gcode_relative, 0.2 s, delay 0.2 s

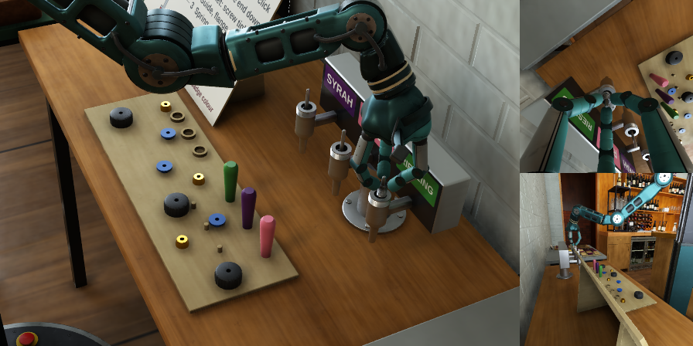R 634 141 202, 0 1 -100, -96 29 0, 14, tips 0 -15 151, 14 8 152, -13 8 152. Base. Camera 709 -799 1010, -20 72 -66, 95 30 4

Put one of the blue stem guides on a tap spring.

G91 G1 X-41.1 Y11.0 Z9.2 A-0.2 B-0.1 C0.2 S37.6
M100 (thumb) 0.0 -1.7 0.5
M100 (index) 1.1 0.1 0.5
M100 (middle) -1.3 0.7 0.0
